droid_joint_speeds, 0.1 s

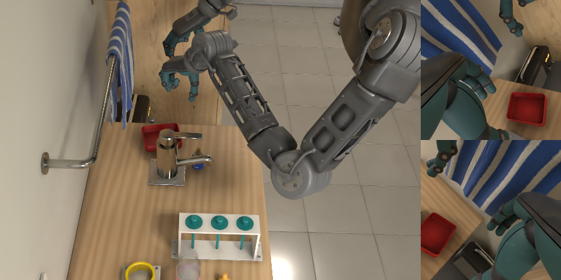R joints 24 65 -51 127 31 -59 48, 444 -224 240, 0 0 -100, 97 26 0, 70, tips 15 4 124, 23 89 126, 6 89 126, -10 40 66. L joints 22 13 -49 110 17 -78 17, 449 -52 244, -1 -1 -100, -79 62 0, 56, tips 15 -12 124, 24 -82 126, 6 -82 125, -10 -40 66. Torso joints 702. Base. Camera 393 1101 1155, -2 -73 -68, -100 -3 5

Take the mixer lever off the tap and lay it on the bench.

[0.01, -0.01, 0.00, -0.01, 0.01, 0.00, -0.02, 0.27, 0.000, 0.000, 0.000, 0.000, 0.000, 0.000, 0.000, 0.000, 0.000, 0.000, 0.000, 0.000, 0.02, -0.01, 0.00, -0.02, 0.00, 0.00, -0.01, 0.41, 0.000, 0.000, 0.000, 0.000, 0.000, 0.000, 0.000, 0.000, 0.000, 0.000, 0.000, 0.000, 0.000, -0.013, 0.218, -0.31]
